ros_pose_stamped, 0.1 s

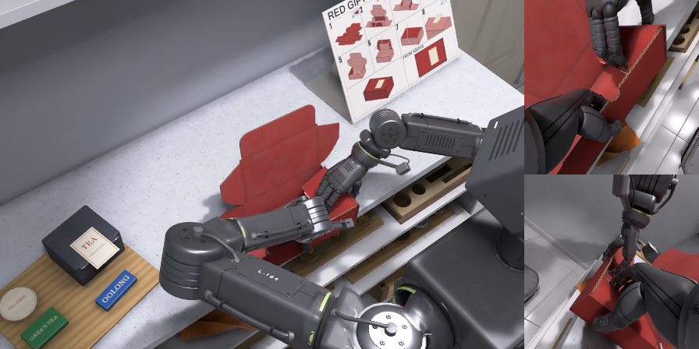R 440 -72 907, 0 7 -100, 6 100 7, 60, tips 13 4 105, 17 76 106, 4 76 105, -10 75 102, -23 76 91. L 412 55 874, -23 7 -97, -92 31 24, 31, tips 18 -37 102, 17 -79 106, 3 -81 105, -10 -81 102, -23 -80 90. Base. Camera -92 536 2021, 49 -36 -79, -59 -81 1
right_pose: {position: {x: 0.4399, y: -0.0717, z: 0.9066}, orientation: {x: 0.032, y: 0.999, z: 0.035, w: 0.000}}
right_gripper: {position: 0.0595}
right_thumb: {thumb_x: 0.0127, thumb_y: 0.0039, thumb_z: 0.1049}
right_index: {index_x: 0.0174, index_y: 0.0758, index_z: 0.1056}
right_middle: {middle_x: 0.0036, middle_y: 0.0762, middle_z: 0.1050}
right_ring: {ring_x: -0.0102, ring_y: 0.0754, ring_z: 0.1020}
right_little: {little_x: -0.0231, little_y: 0.0764, little_z: 0.0912}
left_pose: {position: {x: 0.4117, y: 0.0552, z: 0.8743}, orientation: {x: 0.579, y: -0.807, z: -0.094, w: 0.072}}
left_gripper: {position: 0.0307}
left_thumb: {thumb_x: 0.0179, thumb_y: -0.0368, thumb_z: 0.1017}
left_index: {index_x: 0.0170, index_y: -0.0794, index_z: 0.1060}
left_middle: {middle_x: 0.0033, middle_y: -0.0808, middle_z: 0.1049}
left_ring: {ring_x: -0.0101, ring_y: -0.0810, ring_z: 0.1018}
left_little: {little_x: -0.0227, little_y: -0.0803, little_z: 0.0896}
base: {forward: 0.0000, left: 0.0000, turn_left: 0.000}

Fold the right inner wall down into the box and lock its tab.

right_pose: {position: {x: 0.4459, y: -0.0698, z: 0.9002}, orientation: {x: 0.032, y: 0.999, z: 0.026, w: -0.002}}
right_gripper: {position: 0.0575}
right_thumb: {thumb_x: 0.0126, thumb_y: 0.0067, thumb_z: 0.1049}
right_index: {index_x: 0.0174, index_y: 0.0769, index_z: 0.1054}
right_middle: {middle_x: 0.0035, middle_y: 0.0758, middle_z: 0.1052}
right_ring: {ring_x: -0.0102, ring_y: 0.0703, ring_z: 0.1020}
right_little: {little_x: -0.0231, little_y: 0.0704, little_z: 0.0922}
left_pose: {position: {x: 0.4106, y: 0.0570, z: 0.8641}, orientation: {x: 0.579, y: -0.804, z: -0.112, w: 0.081}}
left_gripper: {position: 0.0283}
left_thumb: {thumb_x: 0.0183, thumb_y: -0.0425, thumb_z: 0.0997}
left_index: {index_x: 0.0169, index_y: -0.0812, index_z: 0.1058}
left_middle: {middle_x: 0.0038, middle_y: -0.0841, middle_z: 0.1053}
left_ring: {ring_x: -0.0100, ring_y: -0.0812, ring_z: 0.1018}
left_little: {little_x: -0.0229, little_y: -0.0817, little_z: 0.0895}
